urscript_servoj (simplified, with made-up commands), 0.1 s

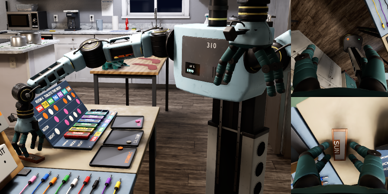R joints 81 52 -110 50 -76 66 -24, 531 -484 38, -1 0 -100, -94 -34 1, 47, tips 19 -32 131, 19 32 131, -19 32 131, -19 -32 131. L joints 3 125 20 116 -49 93 -58, 358 311 400, 0 0 -100, 0 -100 0, 112, tips 19 66 131, 19 -66 131, -19 -66 131, -19 66 131. Torso joints 733. Base. Camera 1019 708 572, -65 -72 -26, -74 67 -1
right: servoj([1.4065, 0.9158, -1.9204, 0.8814, -1.3334, 1.1432, -0.4107])
right: rq_move(147)
right: set_thumb([0.019, -0.032, 0.131])
right: set_index([0.019, 0.032, 0.131])
right: set_middle([-0.019, 0.032, 0.131])
right: set_ring([-0.019, -0.032, 0.131])
left: servoj([0.0507, 2.1774, 0.3544, 2.0189, -0.8523, 1.6228, -1.0058])
left: rq_move(0)
left: set_thumb([0.019, 0.066, 0.131])
left: set_index([0.019, -0.066, 0.131])
left: set_middle([-0.019, -0.066, 0.131])
left: set_ring([-0.019, 0.066, 0.131])
set_torso([0.733])
set_base([0.000, 0.000, 0.0000])

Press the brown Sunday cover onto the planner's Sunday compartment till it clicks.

right: servoj([1.3488, 0.8793, -1.9122, 0.8210, -1.3165, 1.1032, -0.4363])
right: rq_move(148)
right: set_thumb([0.019, -0.031, 0.131])
right: set_index([0.019, 0.032, 0.132])
right: set_middle([-0.019, 0.031, 0.131])
set_base([0.000, 0.000, 0.0001])
